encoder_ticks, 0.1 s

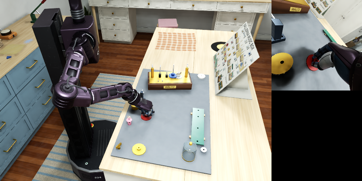R joints 102 101 -126 130 42 -45 51, 367 -359 907, 0 1 -100, 100 -4 0, 8, tips 13 29 105, 20 47 106, 5 52 105, -8 34 51, -17 34 45. Torso joints 683. Base. Camera 302 -1131 1704, 2 77 -64, 100 -6 -5
3206,3195,611,3531,2523,1535,2632,8,13,29,105,20,47,106,5,52,105,-8,34,51,-17,34,45,683,0,0,2048

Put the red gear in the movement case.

3208,3198,625,3538,2539,1522,2622,0,14,39,102,19,41,104,5,46,103,-8,34,49,-18,34,44,683,0,0,2048
